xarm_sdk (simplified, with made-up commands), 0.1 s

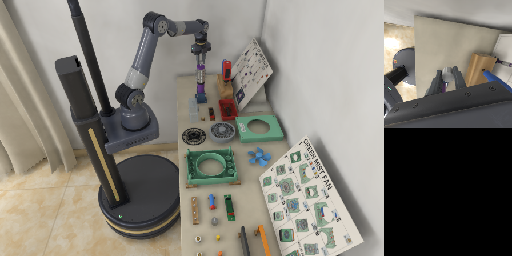R 557 199 938, -1 1 -100, 100 6 -1, 26. Base. Camera -102 -1125 1764, 29 67 -68, 90 -43 -3
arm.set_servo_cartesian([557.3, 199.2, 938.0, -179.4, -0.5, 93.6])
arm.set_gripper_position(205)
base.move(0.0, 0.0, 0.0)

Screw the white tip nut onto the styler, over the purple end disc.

arm.set_servo_cartesian([540.9, 168.6, 982.4, -179.4, -0.4, 104.9])
arm.set_gripper_position(168)
base.move(0.1, 0.1, 0.0)
